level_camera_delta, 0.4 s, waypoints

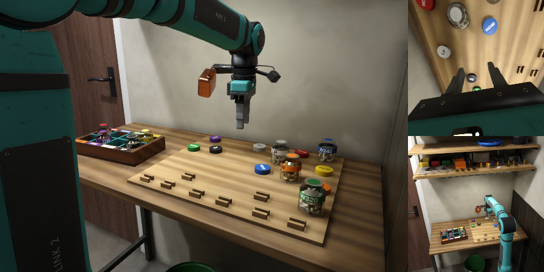R 107 202 732, -1 100 0, -37 0 -93, 53. Camera 331, -1 31 95, 100 2 0

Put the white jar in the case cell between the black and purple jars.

R609517475499500499500
